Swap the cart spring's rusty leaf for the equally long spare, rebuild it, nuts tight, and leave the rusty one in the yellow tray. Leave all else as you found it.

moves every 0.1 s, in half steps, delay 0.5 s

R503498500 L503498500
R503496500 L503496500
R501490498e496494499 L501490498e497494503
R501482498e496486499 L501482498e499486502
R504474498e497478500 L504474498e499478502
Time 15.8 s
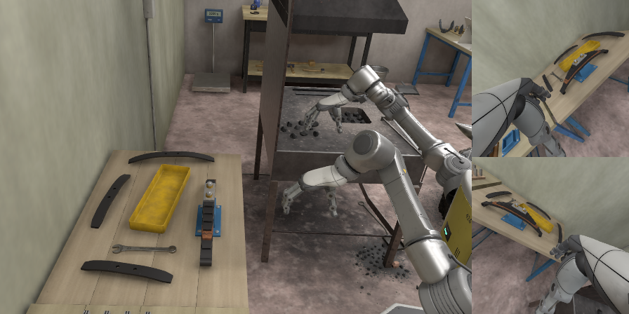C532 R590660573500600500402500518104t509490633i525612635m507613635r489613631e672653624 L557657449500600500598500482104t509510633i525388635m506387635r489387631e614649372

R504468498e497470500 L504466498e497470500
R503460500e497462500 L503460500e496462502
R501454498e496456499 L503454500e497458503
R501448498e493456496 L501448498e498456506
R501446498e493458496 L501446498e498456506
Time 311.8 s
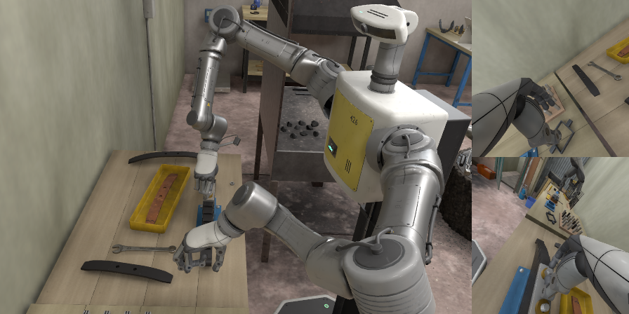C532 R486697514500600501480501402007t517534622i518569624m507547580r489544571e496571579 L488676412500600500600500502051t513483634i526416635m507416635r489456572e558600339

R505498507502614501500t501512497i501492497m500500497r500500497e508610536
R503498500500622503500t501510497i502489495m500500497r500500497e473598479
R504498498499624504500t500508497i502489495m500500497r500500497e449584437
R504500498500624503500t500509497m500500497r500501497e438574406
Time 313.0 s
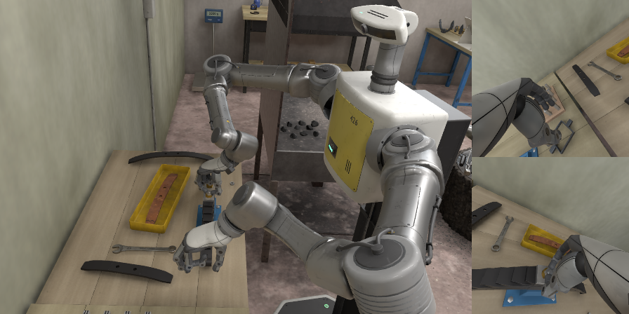C532 R487696514501600498413502550002t517537622i519564623m507547570r489545562e491614580 L488675413500600500600500502051t513483634i526416635m507416635r489456572e558600339

R501498498500622500500t500509497
R501498498498620499500t500509497
R501500498498620499500t500509497
R500500500500618500500t500509497
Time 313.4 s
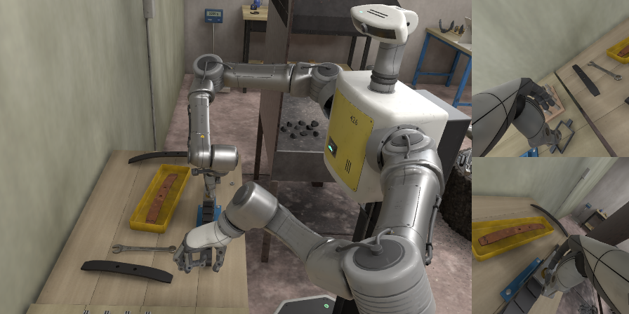C532 R487697514500600500485500599003t518538622i519565623m507549568r489546560e484607561 L488676413500600500600500502051t513483634i526416635m507416635r489456572e558600339

R500500500499620502500t500509497
R500500500499620502500t500509497
R499500502499620502500t500510496
R499500504499620502500t501510496
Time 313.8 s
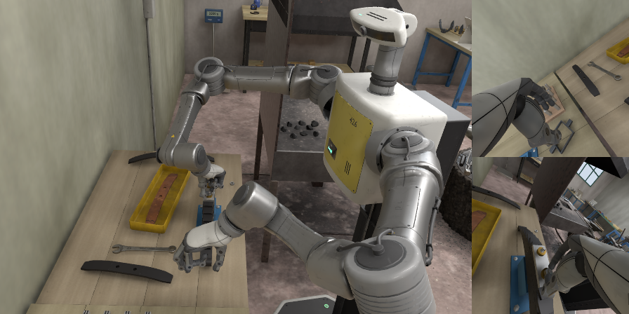C532 R487696513500600500569500572003t518538622i519565623m507549568r489547560e486612566 L488675413500600500600500502051t513483634i526416635m507416635r489456572e558601339

R501502508497618500500t501509497i501493498r500499500
R502504510497620500500t500506498i500496499m500500501r500499501
R503504508499618502500t500507498r500499502
R505506507499604502500
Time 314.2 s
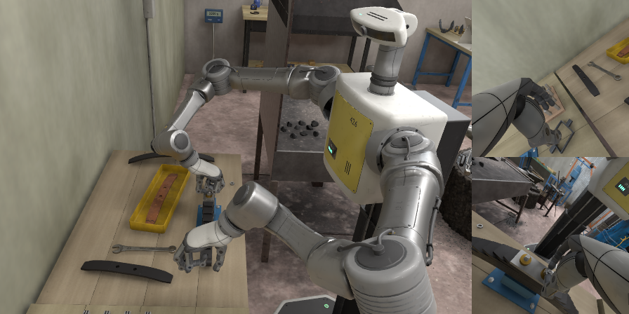C532 R487696513500600501600500492004t517536622i520564622m507549568r489547560e492617583 L488675413500600500600500502051t513483634i526416635m507416635r489456572e558601339

R505506504499588502500t500504499i501496499m500499502e524456527
R506506502499578502500t500503499i501497499e498424499 Le496498502
R506504502499548502500t500501500i500499500m500500501
R506504502499518502500t500499500i500501500m500501499
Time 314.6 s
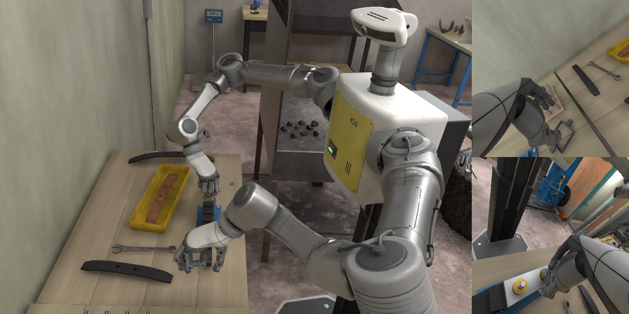C532 R486696513500600501556501417004t517536622i519564622m507549568r489546560e505616602 L488675413500600500600500502051t513483634i526416635m507416635r489456572e558601339

hold
Rt500498500i500502500
Ri499502501
R506502500t500497500i499504501
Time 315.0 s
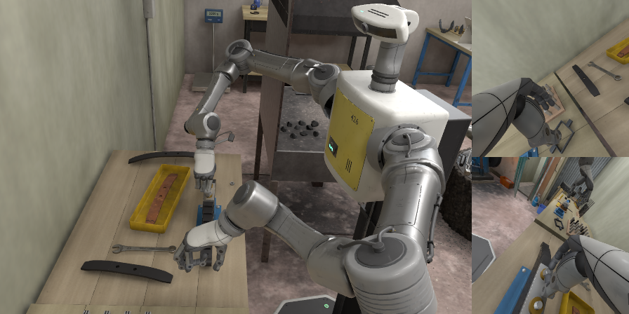C532 R486696514501600500488501401003t517537622i519563622m507548570r489546562e511604609 L488675413500600500600500502051t513483634i526416635m507416635r489456572e558600339

Rt500497500i499505501
hold
Rt500498500i500501500m500499503r500499502
Ri500500501m500499506r500498505
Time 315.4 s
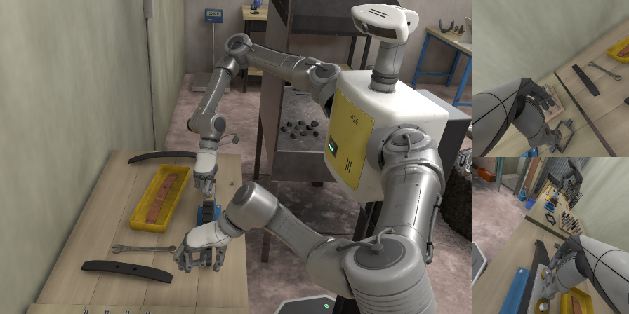C532 R486696514501600499479499402005t517536622i519564622m507549569r489546562e510601608 L488675413500600500600500502051t513483634i526416635m507416635r489456572e558600339

Ri500500501m500500506r500499506
Ri500501501m499500506r500499506
Rm499499505r500499504
Rr500499503
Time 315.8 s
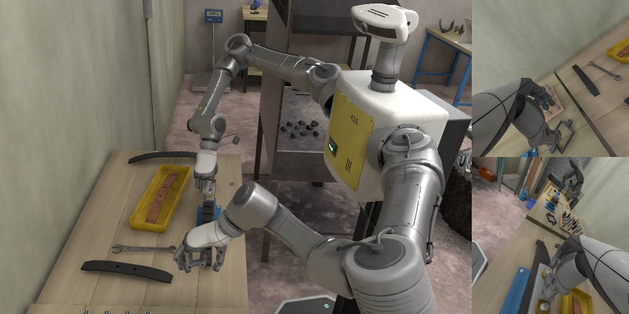C532 R486696514501600500480500402010t517533622i518569623m507549569r489546562e510601608 L488675413500600500600500502051t513483634i526416635m507416635r489456572e558600339

R503498500502496501500m500500502
R503498500502470501500m500500501e508546507
R501500498500440500500t500500501e509578508
R503500500498424499500m500500501
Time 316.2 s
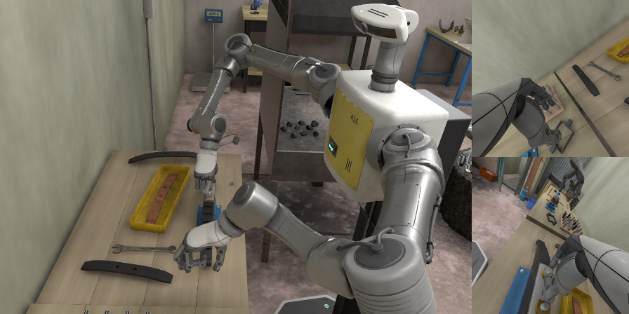C532 R486696514500600500480500402011t517531622i518570624m507548576r489544568e510601608 L488675413500600500600500502051t513483634i526416635m507416635r489456572e558600339

R501498498498408499500
R503500497500392500500
R502498494500384500500
R502498494502382501500
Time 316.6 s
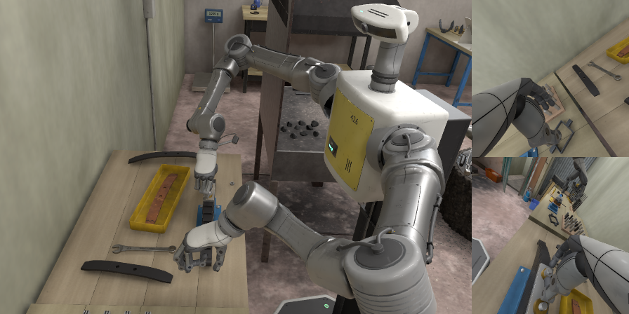C532 R486696514500600501489501401011t517531622i518570624m506547579r489543571e511604609 L488675413500600500600500502051t513483634i526416635m507416635r489456572e558601339

R504498498502382501500
R506498500503382500500t501502500i500499500
R504498498504382501500t501506500i500495500
R503498500503386503500
